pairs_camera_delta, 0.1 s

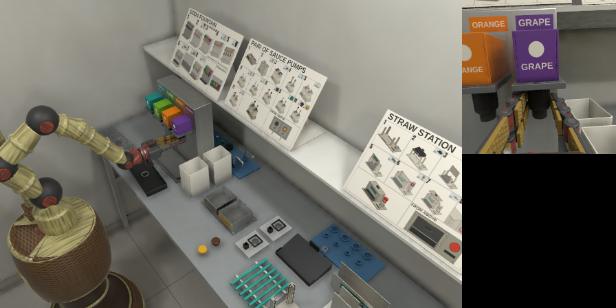R -244 -75 1880, 81 -38 44, 58 53 -62, 34. Base. Camera 1398, -2 -76 -65

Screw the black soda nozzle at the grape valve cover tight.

position x=+4 y=+1 z=-2 rotation rx=+0.3 ry=-9.1 rz=-7.8 grip=-5 | base forward=+0 left=+0 turn_left=+0.0
